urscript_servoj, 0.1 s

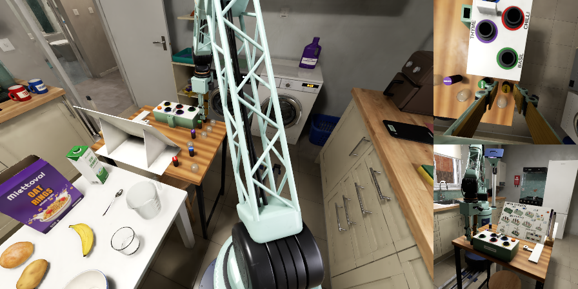R joints 31 42 93 0 45 -56, 742 -427 69, 0 0 -100, 42 -91 0, 46. Torso joints 85. Base. Camera 39 152 659, 52 -51 -69, -70 -71 0
servoj([0.5419, 0.7284, 1.6288, 0.0071, 0.7851, -0.9856])
rq_move(189)
set_torso([0.085])
set_base([0.000, 0.000, 0.0000])

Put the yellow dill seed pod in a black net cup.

rq_move(226)
set_base([0.000, 0.000, -0.0001])
